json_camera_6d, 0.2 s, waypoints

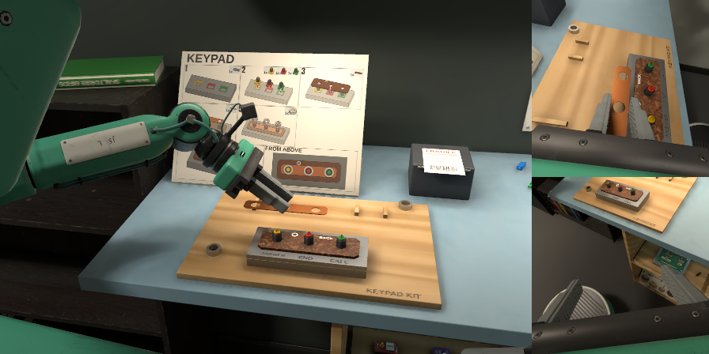R 233 143 439, -35 32 88, 88 -22 43, 110. L 30 41 856, 79 60 13, -21 46 -86, 25. Camera 523, -3 -89 -46
{"right": {"position": [0.233, 0.143, 0.439], "rotation": [-0.329, -0.922, 0.206, 0.877, -0.217, 0.429], "gripper": 0.110}, "left": {"position": [0.030, 0.041, 0.856], "rotation": [0.576, -0.654, -0.491, -0.211, 0.462, -0.862], "gripper": 0.025}}

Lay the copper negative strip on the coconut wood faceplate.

{"right": {"position": [0.233, 0.143, 0.439], "rotation": [-0.330, -0.921, 0.206, 0.877, -0.218, 0.429], "gripper": 0.110}, "left": {"position": [0.051, 0.057, 0.825], "rotation": [0.574, -0.655, -0.491, -0.213, 0.460, -0.862], "gripper": 0.000}}
